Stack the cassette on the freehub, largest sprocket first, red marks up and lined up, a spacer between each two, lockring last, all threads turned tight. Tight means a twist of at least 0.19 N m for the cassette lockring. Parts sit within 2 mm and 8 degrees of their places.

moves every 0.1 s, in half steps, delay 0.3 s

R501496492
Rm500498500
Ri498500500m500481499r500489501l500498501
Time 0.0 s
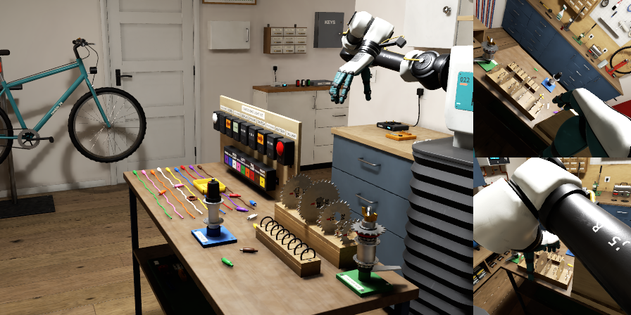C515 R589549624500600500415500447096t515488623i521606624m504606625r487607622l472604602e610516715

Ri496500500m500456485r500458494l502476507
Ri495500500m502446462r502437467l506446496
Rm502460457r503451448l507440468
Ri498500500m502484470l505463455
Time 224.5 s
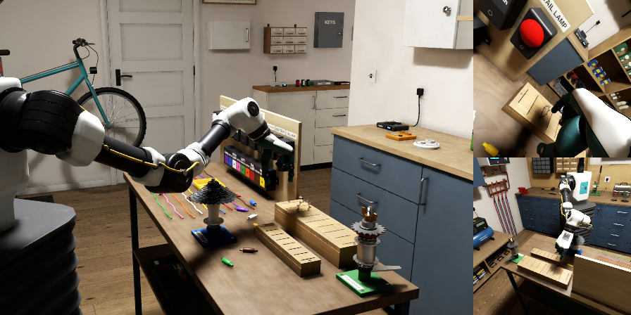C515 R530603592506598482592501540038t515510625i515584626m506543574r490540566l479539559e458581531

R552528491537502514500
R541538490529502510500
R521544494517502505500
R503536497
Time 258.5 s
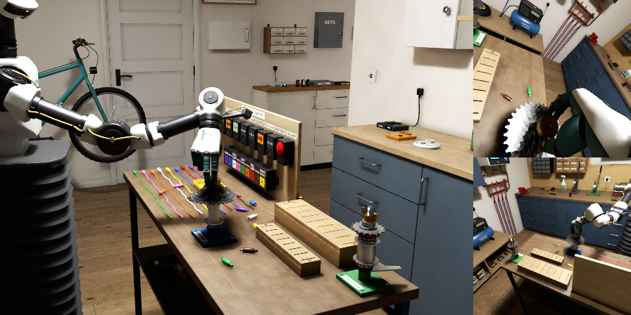C515 R483598574501600500489500401038t516519625i524573625m507572625r490543556l478542550e408576604

R497498500500394500500r500497504l501498504
R497496500499390498500r500498504l501499504
R498496501499386498500l501500504
R497496503499386498500
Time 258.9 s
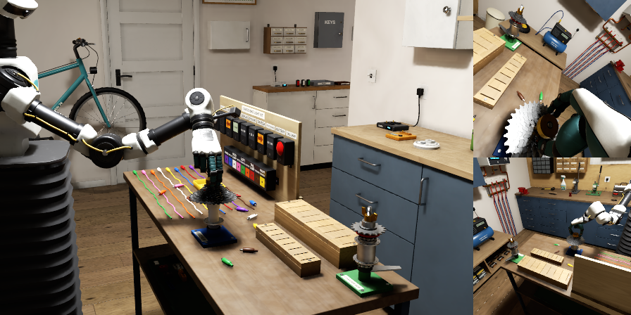C515 R483598574501600500533500406047t515516625i524577625m507577625r490541560l478540555e404585602

R497496503500386500500r500500502l500500502
R498496501500388500500r500501501
R498496501500390500500r500501501
R496496501500388500500r500501501
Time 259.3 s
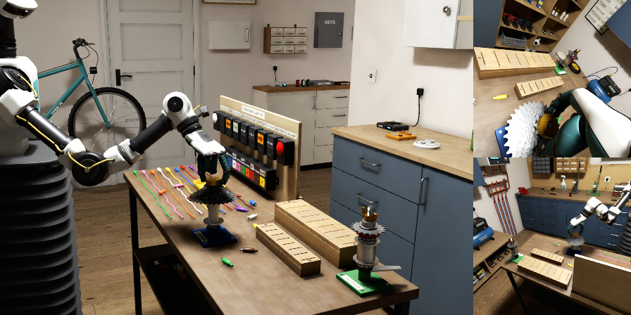C515 R483598574501600500590499456046t515516625i524577625m507578625r490539564l479539559e395595589

R496496501502386499500
R498496501503388500500
R498496501503392500500
R500494503502396499500
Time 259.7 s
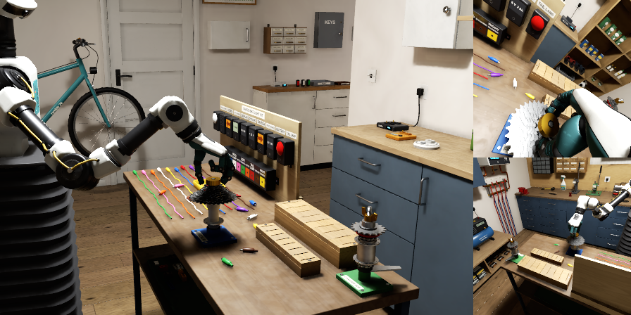C515 R483598574501600499595500531046t515516625i524577625m507578625r490540566l479539560e392593570

R498494501500410500500
R497494503500422500500
R495494504499434498500t500505500i500495500m500495500
R494494502499456498500
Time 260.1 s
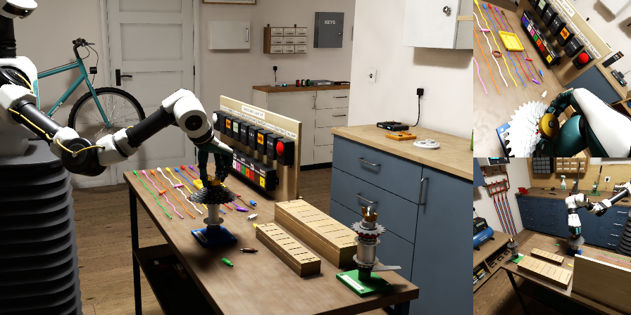C515 R483599574501600500551499586046t515516625i524577625m507578625r490540566l479539560e399581566

Rt500505500i500495500m500495500
R496496501500500500500t500505500i500495500m500495500
Rt500501500i500499500m500499500
R496496501500504500500t500509498i499497499m500496498r500500499l500500499
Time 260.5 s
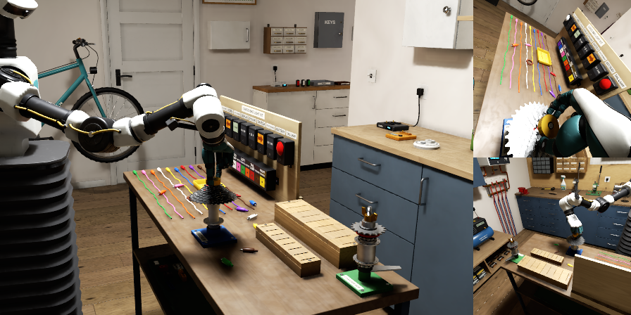C515 R483598574501600500515500599038t515520625i524573625m507573625r490540566l479539560e408567573

R496498501500508500500t501518495i499493498m499492497r500500497l500500497
R497498500500530500500t502523493i499489497m499489496l501500497
R497496500500554500500r500500497
R496496501500570500500t502522494i498488498m500488497r500500497l501501497
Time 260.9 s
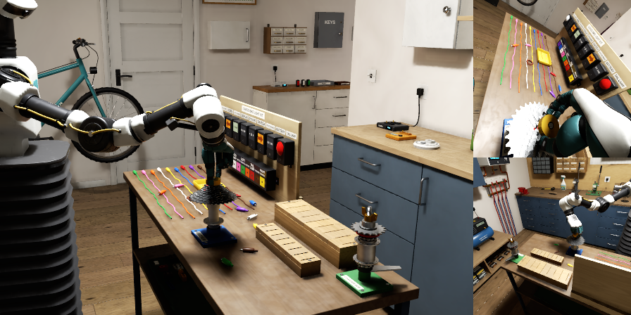C515 R483598574501600500517499599035t515522625i524572625m507572625r490540565l479539559e408567573

R496496501500588500500
R497496500500602500500r499500497l500500498
R497496500500610500500r499500497l500500498
R497496500500610500500t502520495i499489497l500500498
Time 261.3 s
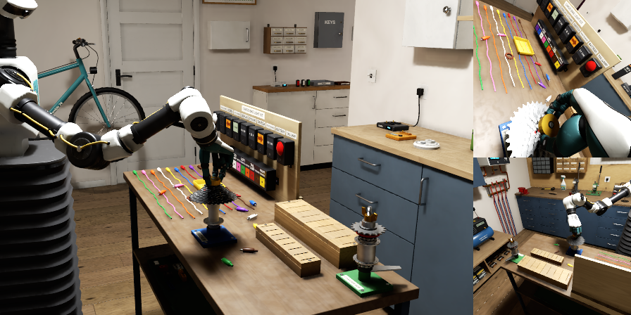C515 R483598574501600500551499586033t515523624i524572625m506572625r491540561l479540555e401577567

R498496501500612500500
R497496500500612500500t501519495m499489496r500501498l500501498
R497496500500612500500i498490498
R497496500500614500500m500490497
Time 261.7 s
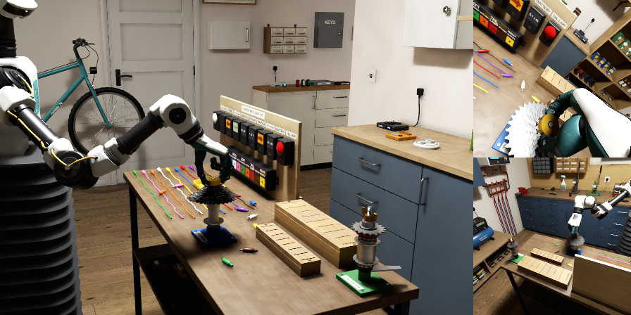C515 R483598575501600500593499538033t516523624i524572625m506572625r490540559l479540553e392590566

R497496500498614501500r500502499l500501499
R496496498498612501500
R496496498498610501500
R496496498498610501500
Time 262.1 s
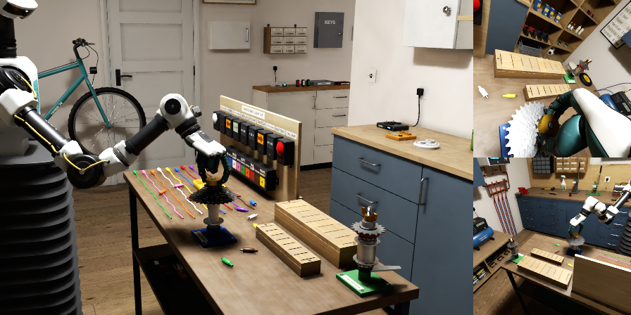C515 R483598575501600501593499464033t516523624i524571625m506571625r490541557l478541551e394596583

R496494501498608501500
R496494501500604500500
R494494499500574500500
R494494499500536500500
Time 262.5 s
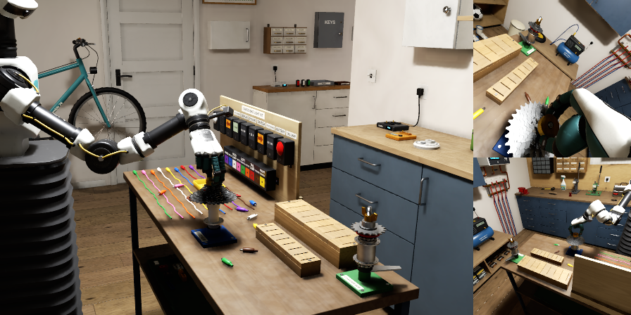C515 R483598575501600501534500406034t516522624i524571625m507571625r490543556l478542551e401589599

hold
hold
R494494499500502500500t500518496i499492498m499492498
R494494499500504500500t500508498i500496499m500496499
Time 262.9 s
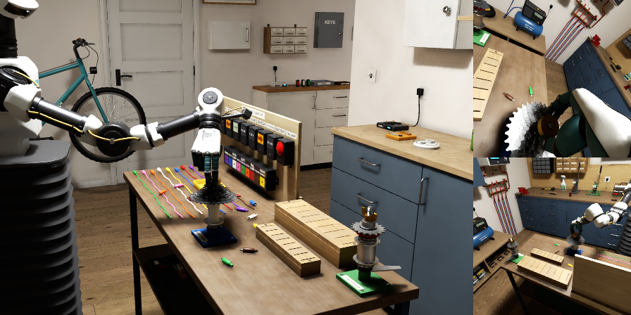C515 R483598575501600500492500400034t516522624i524571625m507571625r490543556l478542551e408576604

R494496499500502500500t500499500i500501500m500501500
R496496501502490499500t500498500i500503500m500503500
R496496501502456499500t500496500i499505500m500505500
R497498500500422500500t499496500i499506500m500505500r500498502l500499501
